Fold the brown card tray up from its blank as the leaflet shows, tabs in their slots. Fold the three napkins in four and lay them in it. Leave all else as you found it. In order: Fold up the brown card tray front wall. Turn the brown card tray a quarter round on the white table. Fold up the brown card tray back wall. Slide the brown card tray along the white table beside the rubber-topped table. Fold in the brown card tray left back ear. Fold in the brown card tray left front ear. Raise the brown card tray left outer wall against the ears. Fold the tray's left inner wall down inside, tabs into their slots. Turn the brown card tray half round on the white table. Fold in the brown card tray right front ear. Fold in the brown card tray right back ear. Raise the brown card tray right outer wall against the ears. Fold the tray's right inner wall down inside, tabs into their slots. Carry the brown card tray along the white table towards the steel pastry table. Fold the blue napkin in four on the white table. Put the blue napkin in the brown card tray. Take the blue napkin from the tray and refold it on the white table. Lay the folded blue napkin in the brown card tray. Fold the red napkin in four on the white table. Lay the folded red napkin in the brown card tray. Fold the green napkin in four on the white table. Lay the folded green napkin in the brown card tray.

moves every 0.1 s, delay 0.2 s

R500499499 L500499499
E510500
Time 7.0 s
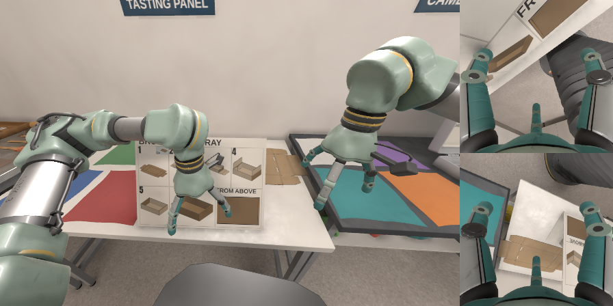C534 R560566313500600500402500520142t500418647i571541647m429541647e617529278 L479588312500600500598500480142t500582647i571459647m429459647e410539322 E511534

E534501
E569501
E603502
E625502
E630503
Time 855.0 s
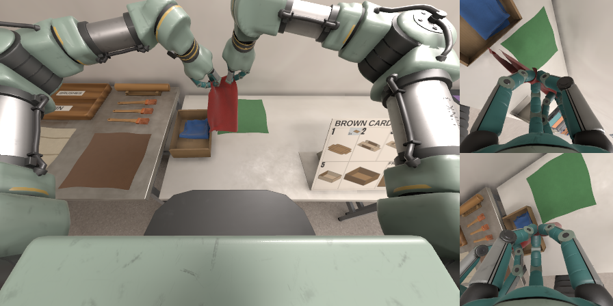C557 R504573378486587547554547430002t500494647i507507648m490505645e576529321 L485577374528584547495453588003t500507648i508494648m491493647e406533316 E500557

hold
R501499497 L502499498
hold
hold
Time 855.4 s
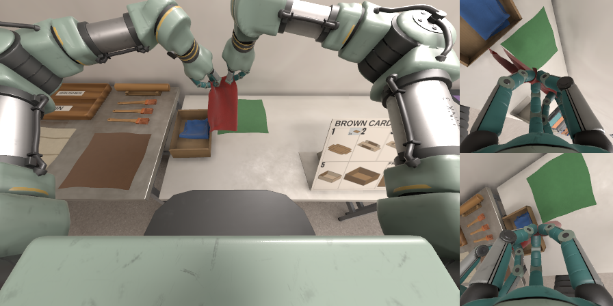C557 R503573377486587547554547430002t500494647i507507648m490505645e576529320 L485577374528584547495452588003t500507648i508494648m491493647e406533316 E500557

L501499499
R501498499
hold
hold
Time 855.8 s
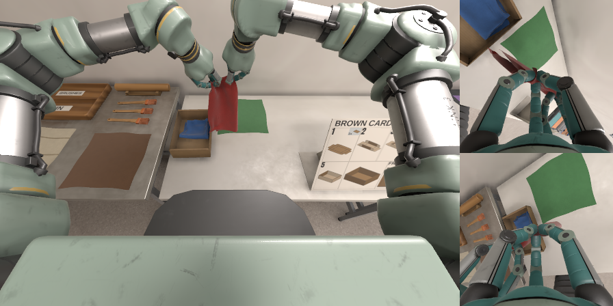C557 R504574377486587547554547430002t500494647i507507648m490505645e576529320 L485577374528584547495452588003t500507648i508494648m491493647e406533316 E500557

hold
hold
hold
hold
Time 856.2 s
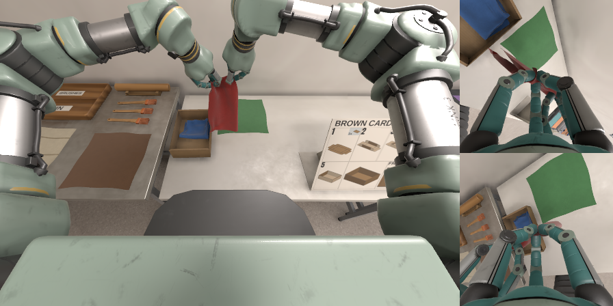C557 R504574377486587547554547430002t500494647i507507648m490505645e576529320 L485577374528584547495452588003t500507648i508494648m491493647e406533316 E500557

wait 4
B500501500
B500509500
B500522500
B500538500
B499549500
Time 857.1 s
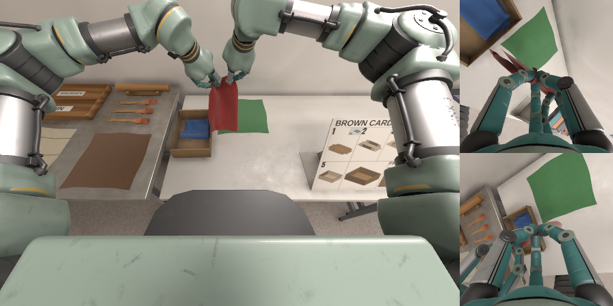C557 R503574377485587547554547430002t500494647i507507648m490505645e575529320 L485577374527584547495452588003t500507648i508494648m491493647e405533316 E500557

B499557500
B499558500
B500554500
R506499499 B500543500
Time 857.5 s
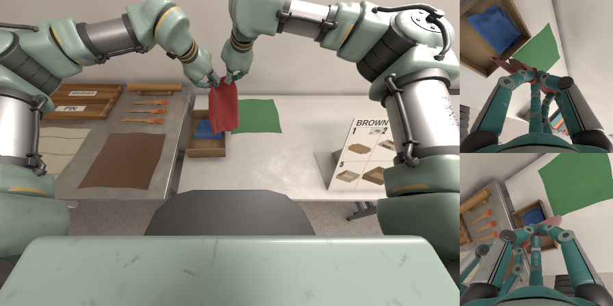C557 R503574377486587547554547430002t500494647i507507648m490505645e578529321 L484577374528584547495453588003t500507648i508494648m491493647e408533315 E500557

B500529500
B500514500
hold
hold
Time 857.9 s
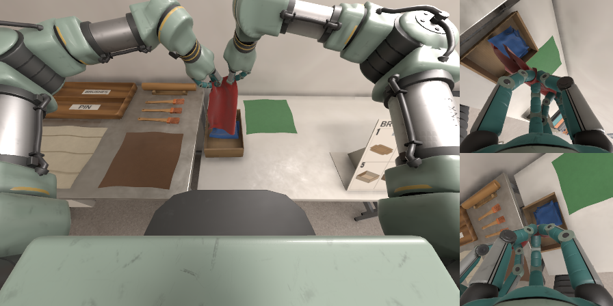C557 R505574377486587547554546430002t500494647i507507648m490505645e580529320 L487577374528584547495453588003t500507648i508494648m491493647e410533316 E500557

hold
hold
hold
hold
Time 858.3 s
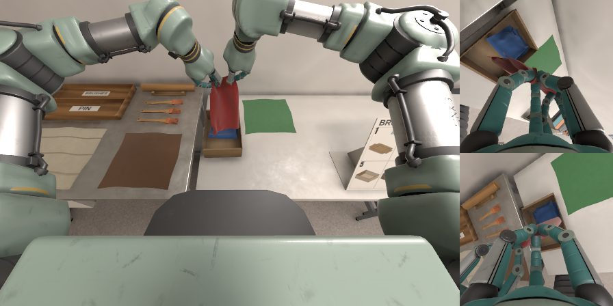C557 R504574377485587547554547430002t500494647i507507648m490505645e575529320 L485577374528584547495452588003t500507648i508494648m491493647e405533316 E500557

hold
hold
hold
hold
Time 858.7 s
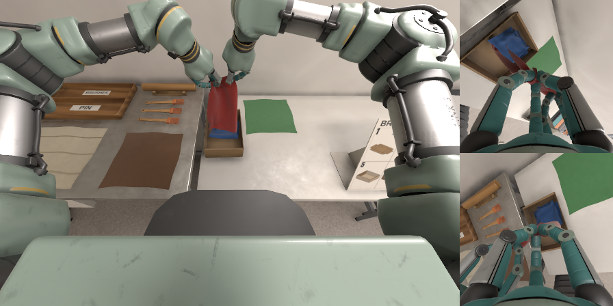C557 R504574377486587547554547430002t500494647i507507648m490505645e576529320 L485577374528584547495453588003t500507648i508494648m491493647e406533316 E500557

hold
hold
hold
hold
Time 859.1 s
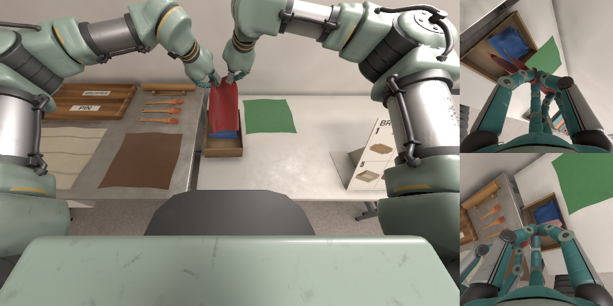C557 R504574377486587547554547430002t500494647i507507648m490505645e576529320 L485577374528584547495452588003t500507648i508494648m491493647e406533316 E500557

hold
hold
hold
hold
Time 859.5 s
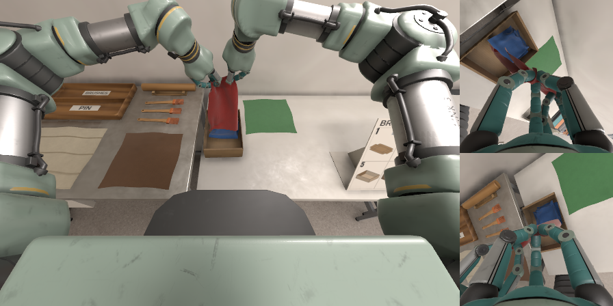C557 R504574377486587547554547430002t500494647i507507648m490505645e576529320 L485577374528584547495452588003t500507648i508494648m491493647e406533316 E500557

hold
hold
hold
hold
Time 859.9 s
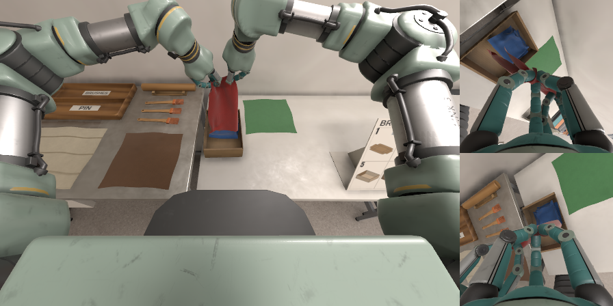C557 R504574377486587547554547430002t500494647i507507648m490505645e576529320 L485577374528584547495452588003t500507648i508494648m491493647e406533316 E500557

hold
hold
hold
hold
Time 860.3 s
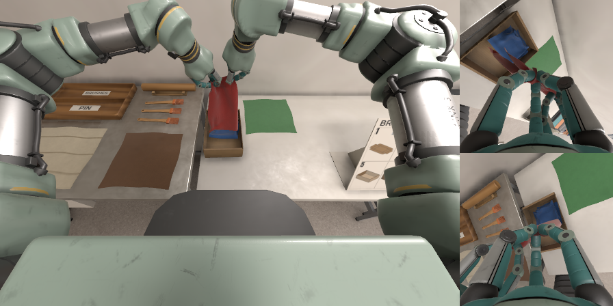C557 R504574377486587547554547430002t500494647i507507648m490505645e576529320 L485577374528584547495452588003t500507648i508494648m491493647e406533316 E500557

hold
R500501507501500500500 L499501508501500500500
R499504517502500500500 L498504517
R498506525 L498506525502499500500
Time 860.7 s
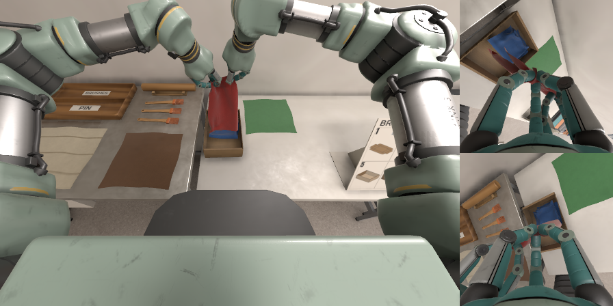C557 R504574377486587547554547430002t500494647i507507648m490505645e576529320 L485577374528584547495452588003t500507648i508494648m491493647e406533316 E500557

R498507527503500500500 L498507527502499500500
R498506527503501501500 L498507527503499500500
R499507526503501501500 L498507527503499500500
R499506526503501501500 L498506526
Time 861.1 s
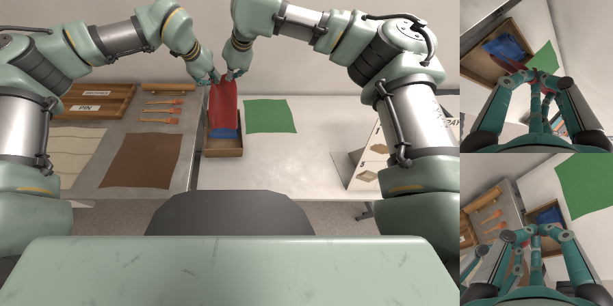C557 R503576385486586549554548431002t500494647i507507648m490505645e573532322 L485579382528583549494451587003t500507648i508494648m491493647e408535317 E500557

R499506526503500500500 L498506526503499500500
R499506524503500500500 L498507523
R498507519503500500500 L499509519503499500500
R499510511 L499509511
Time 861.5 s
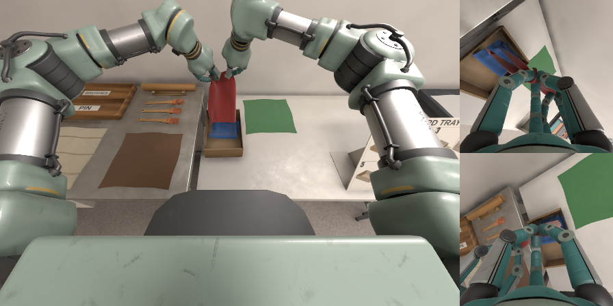C557 R502578394486585551553550432002t500494647i507507648m490505645e569536323 L484582392527582551493449586003t500507648i508494648m491493647e411538319 E500557

R499510502 L499510503
R501511494 L500511494
R501511488 L500511488
R501510484 L501510484
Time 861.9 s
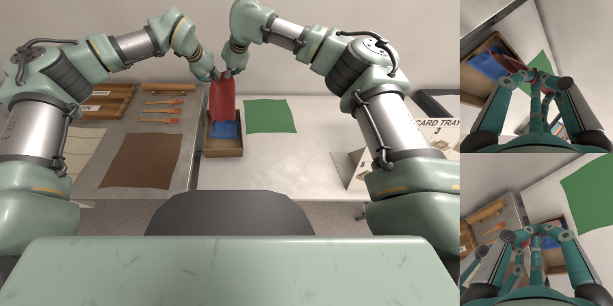C557 R502582398486584553553552433002t500494647i507507648m490505645e566539323 L484585396527581553493447585003t500507648i508494648m491493647e413540319 E500557

R501509482 L500509482499500500500
R501507480499500500500 L501508481
R501507480 L501507480
R501506479498500500500 L501506479499500501500
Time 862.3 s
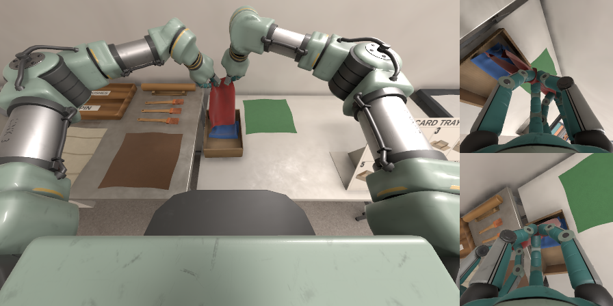C557 R502586394486583553553552433002t500494647i507507648m490505645e569541323 L484589391527581553493447585003t500507648i508494648m491493647e411543319 E500557

R501506479 L500505479499501501500
R501505479498500500500 L500505479498501500500
R501505479 L501505479
R500505479 L500506479498500500500
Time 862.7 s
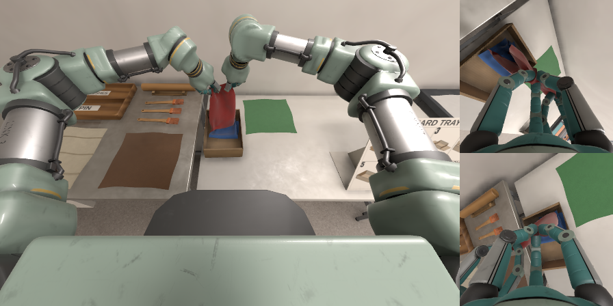C557 R502588388486584552553551432002t500494647i507507648m490505645e572542323 L484591385527581552493448585003t500507648i508494648m491493647e408543318 E500557

R501505480499499500500 L501505480
R501504485 L501503485
R501501491499500500500 L501501491
hold
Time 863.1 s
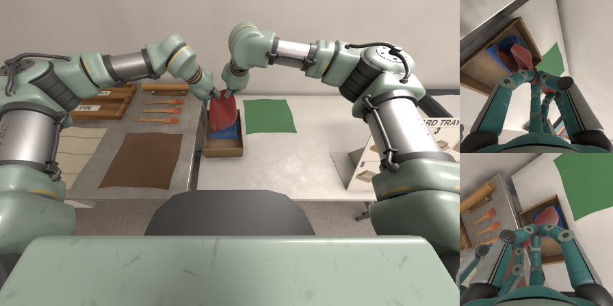C557 R502590382486585551553550432002t500494647i507507648m490505645e574542322 L484593379527582550494450586003t500507648i508494648m491493647e405544316 E500557

hold
hold
hold
hold
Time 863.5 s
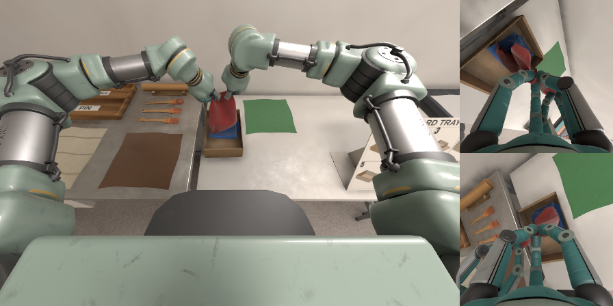C557 R502591380486585550553550431002t500494647i507507648m490505645e575542322 L484594377527582550494450586003t500507648i508494648m491493647e405545316 E500557

L500498499
R500498499
hold
hold
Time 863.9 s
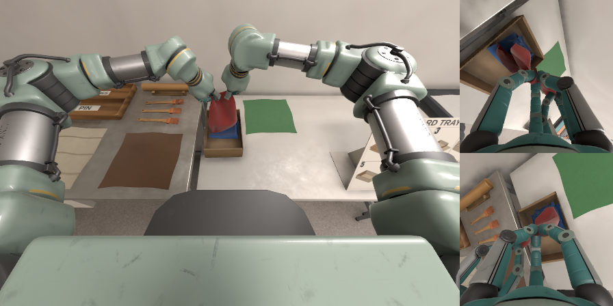C557 R502591380486585550553549431002t500494647i507507648m490505645e575542322 L484594377527582550494450586003t500507648i508494648m491493647e405545316 E500557

hold
R501497501501500500500 L500495502501500500500
R501495504502500500500 L500492504502500500500
R501493507503500500500 L500490507503499500500
R501493509503500500500 L500491509503499500500
R501495511503500500500 L500493511
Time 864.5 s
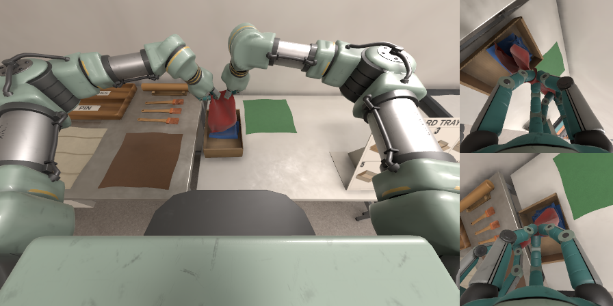C557 R502590381486585551553550432002t500494647i507507648m490505645e575542322 L483593378527582551494449586003t500507648i508494648m491493647e405544316 E500557

R501496513 L501494514502500500500
R502498515502500500500 L502496515502500500500
R502498516502501500500 L502498517
R502499517 L501499517502499500500
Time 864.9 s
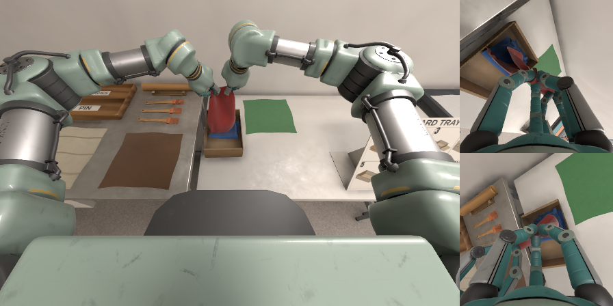C557 R502589386486583553553552433002t500494647i507507648m490505645e574542323 L483591383527581553493447584003t500507648i508494648m491493647e406544317 E500557

R501499516502500500500 L501499518
R501499516502500501500 L501498518502499500500
R502498515 L502499517
R502498511 L501498511
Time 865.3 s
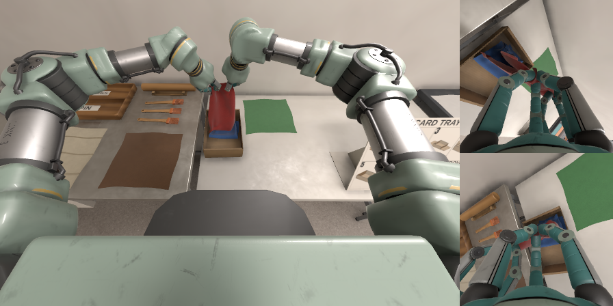C557 R503589391486582555553553434002t500494647i507507648m490505645e572543323 L484591389526580555492445583003t500507648i508494648m491493647e409544318 E500557

R502498506501500500500
L500498500501500500500
hold
hold
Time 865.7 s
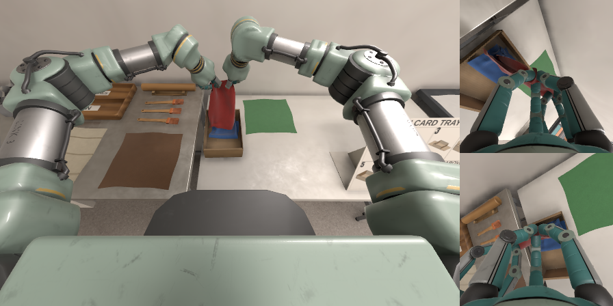C557 R503589395486582556552554434002t500494647i507507648m490505645e570544323 L484591393526579555492445583003t500507648i508494648m491493647e411545319 E500557

hold
L501499499
hold
hold
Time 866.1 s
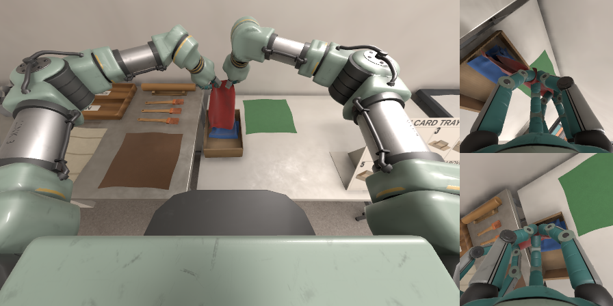C557 R503589395486582556553554435002t500494647i507507648m490505645e570544323 L484591393526579556492444583003t500507648i508494648m491493647e411545319 E500557

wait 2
R500502495 L500502495
R500505492 L501505492
R500508489500501500500 L501509490
R500509489 L501509489
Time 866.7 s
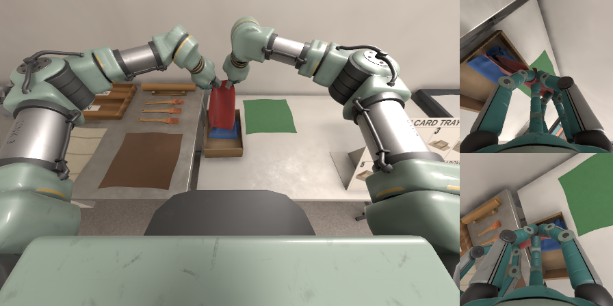C557 R503589395486582556553554434002t500494647i507507648m490505645e570544323 L484591393526579556492444583003t500507648i508494648m491493647e411545319 E500557

R500508489 L500509490
R500508490 L500508490
R500507490 L500507490
R501507490 L501507490
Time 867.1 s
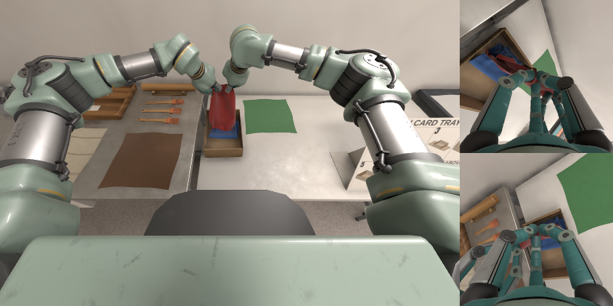C557 R503592392486582556552554434002t500494647i507507648m490505645e572546323 L484594390526579556492444583003t500507648i508494648m491493647e410547318 E500557

R501507490 L501507490
R501506490 L501507490
R500504492
hold
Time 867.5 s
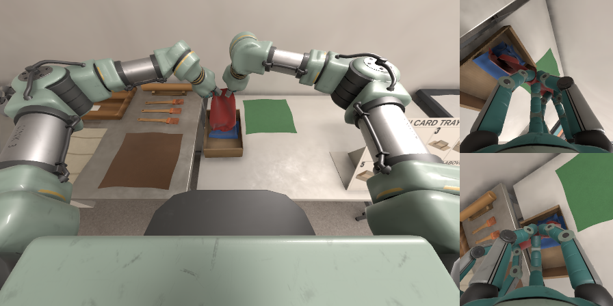C557 R503595390486582556552554434002t500494647i507507648m490505645e573547323 L484597387526579556492444583003t500507648i508494648m491493647e408548318 E500557

L500499498
R501499499
hold
hold
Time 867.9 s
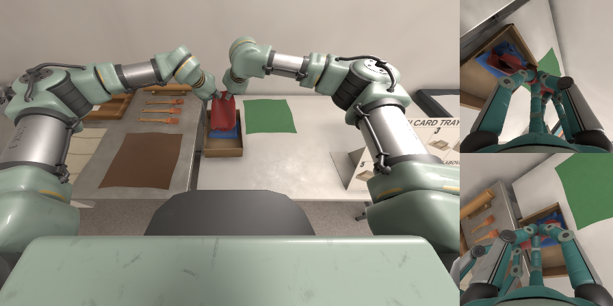C557 R503596388486582556552554434002t500494647i507507648m490505645e574548323 L484598386526579556492444583003t500507648i508494648m491493647e408549318 E500557

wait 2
R501502494 L500502494499500500500e500499500
R501507490499499500500 L500506489
R501511486498499500500 L500510486498500500500
R501511485 L500512485498500500500
R501511485498500500500 L500513485
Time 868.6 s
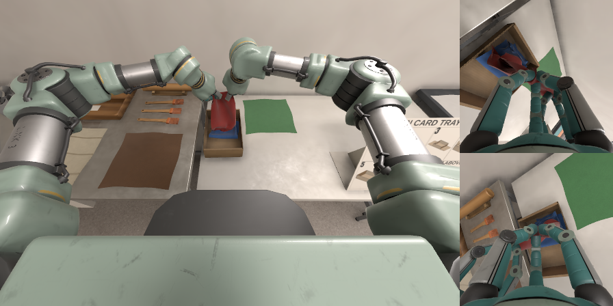C557 R503597387486582556552554434002t500494647i507507648m490505645e574549322 L484599385526579555492445583003t500507648i508494648m491493647e407549317 E500557

R501511485498499499500 L500512485498501500500
R501512485497499499500 L500512485498501500500
R500512485497499500500 L500512485497501500500
R500513485497500500500 L501513485497501500500
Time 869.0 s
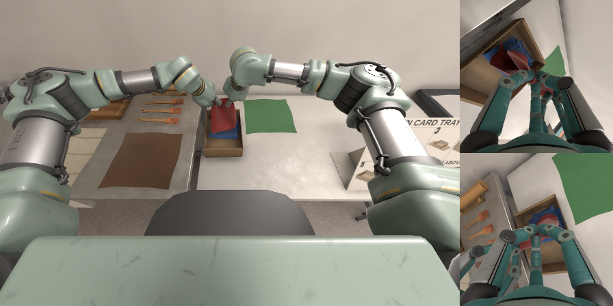C557 R503602383486583554553552433002t500494647i507507648m490505645e576550322 L484603380526580554492446584003t500507648i508494648m491493647e406551317 E500557

R501513485497500500500 L501512486497501500500
R501512485497500500500 L500512486497501500500
R501512485497499500500 L500512487497501500500
R501511486497499500500 L500512487497501500500
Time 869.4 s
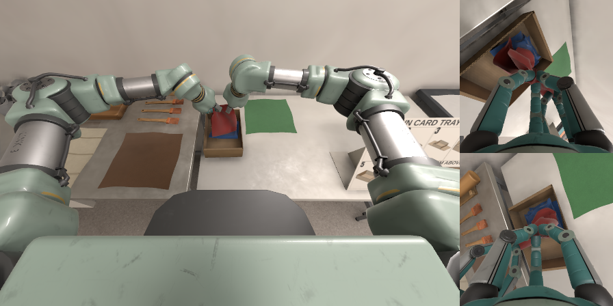C557 R503606378486585551553550432002t500494647i507507648m490505645e577552322 L484608376527582551493449586003t500507648i508494648m491493647e405553316 E500557

R501511486497499500500 L500511488497501500500
R501511487497500500500 L500511488497501500500
R500511487497500500500 L500511488497501500500
R500511488497500500500 L501511488497501500500
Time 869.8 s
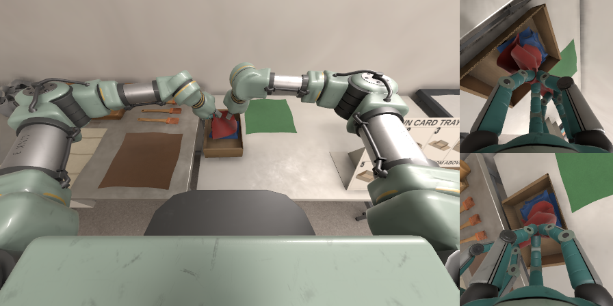C557 R503610374485587548554548431002t500494647i507507648m490505645e578554321 L484612372528584547494452588003t500507648i508494648m491493647e404556315 E500557

R500510488497499500500 L501510489
L501506491498500500500
L500503495499500500500
hold
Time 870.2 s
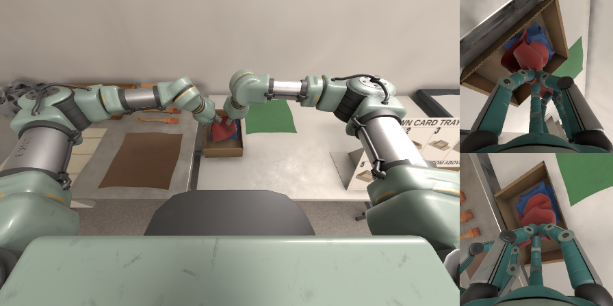C557 R503615370485588545554545429002t500494647i507507648m490505645e578556321 L484616368528585544495455589003t500507648i508494648m491493647e403558315 E500557

hold
hold
R500495493 L500495494
R500492488 L500492490
R501489484499500501500 L500488486499501500500
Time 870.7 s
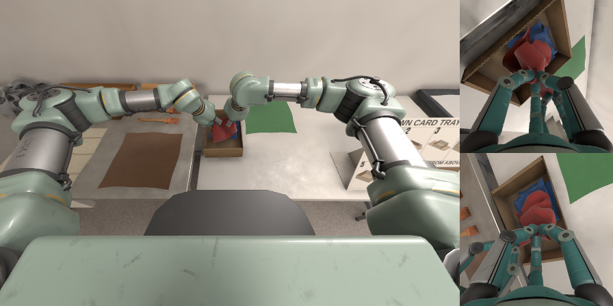C557 R503616369485589544554544429002t500494647i507507648m490505645e578557321 L484618367528585543495456590003t500507648i508494648m491493647e403558314 E500557

R501488483 L500487485
R501488483 L500487485
R500488483499500500500 L501488485
R501489484 L501489485499500501500
